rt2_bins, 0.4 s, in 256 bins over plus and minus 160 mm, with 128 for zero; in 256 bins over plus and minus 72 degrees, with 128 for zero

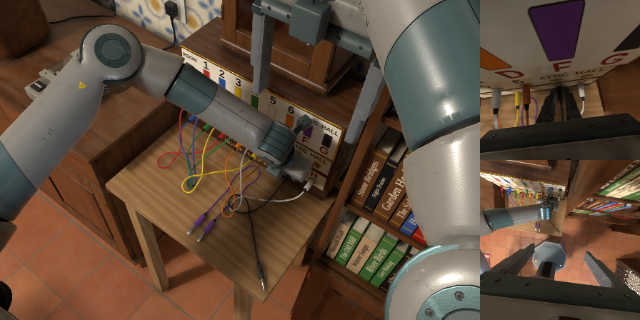R 530 -61 549, 0 0 -100, 6 -100 0, 128. L 754 46 71, 45 3 -89, 6 -100 0, 20. Base. Camera 183 -230 917, 48 38 -79, 64 -77 3

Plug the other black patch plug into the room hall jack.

0 128 128 128 128 128 128 0 105 125 165 129 129 127 216 128 128 128
